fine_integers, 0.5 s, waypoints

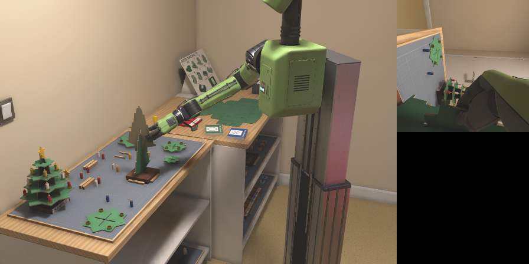R 476 -402 210, 74 -39 -54, 54 83 14, 0, tips 15 42 124, 24 53 125, 6 55 125, -10 43 56. Base. Camera 739 1328 949, -25 -89 -38, -96 27 -1
47576,-40176,21015,6916,20354,-1887,0,1472,4181,12424,2353,5334,12523,558,5474,12485,-1012,4290,5584,0,0,0

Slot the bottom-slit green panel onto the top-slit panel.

47528,-40163,15514,6915,20357,-1889,0,2342,8490,9623,1653,2534,10823,358,3175,10985,-1009,4253,5616,-3,0,1
